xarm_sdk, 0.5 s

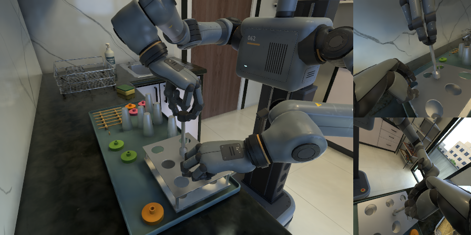R 593 109 205, -1 0 -100, -54 84 1, 20, tips 17 27 123, 25 63 125, 6 64 125, -14 43 56. L 613 191 92, 12 -49 -86, -88 36 -32, 22, tips 17 -27 123, 25 -66 125, 6 -67 124, -13 -40 67. Base. Camera 851 462 428, -49 -73 -48, -82 57 -2
right.set_servo_cartesian([592.6, 109.4, 204.7, 179.6, -0.6, -147.4])
right.set_gripper_position(180)
right.move_thumb(17.0, 26.6, 123.5)
right.move_index(25.0, 63.2, 124.9)
right.move_middle(5.6, 63.8, 124.5)
right.move_ring(-13.6, 43.2, 56.1)
left.set_servo_cartesian([613.1, 191.4, 91.9, -159.5, -22.8, -120.5])
left.set_gripper_position(197)
left.move_thumb(16.5, -27.5, 123.4)
left.move_index(25.2, -66.0, 124.7)
left.move_middle(5.6, -66.5, 124.4)
left.move_ring(-13.1, -40.3, 66.6)
base.move(0.0, 0.0, 0.0)

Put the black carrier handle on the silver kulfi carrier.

right.set_servo_cartesian([592.9, 109.1, 191.5, 179.7, -0.6, -147.4])
right.set_gripper_position(49)
right.move_thumb(18.7, 47.6, 117.3)
right.move_index(24.0, 51.6, 120.8)
right.move_middle(5.6, 53.3, 120.4)
right.move_ring(-13.3, 42.4, 56.4)
left.set_servo_cartesian([613.1, 191.3, 91.8, -159.5, -22.8, -120.5])
left.set_gripper_position(199)
left.move_thumb(16.7, -26.8, 123.4)
left.move_index(25.2, -66.2, 124.7)
left.move_middle(5.6, -66.6, 124.4)
left.move_ring(-13.1, -40.7, 66.7)
